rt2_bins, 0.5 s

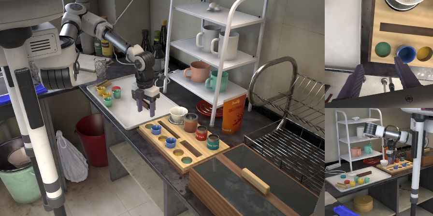R 560 -9 104, 0 1 -100, 33 -94 -1, 56. Base. Camera 14 -985 784, 46 72 -51, 84 -54 -1

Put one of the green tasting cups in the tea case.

0 112 225 133 126 128 143 124 128 128 128
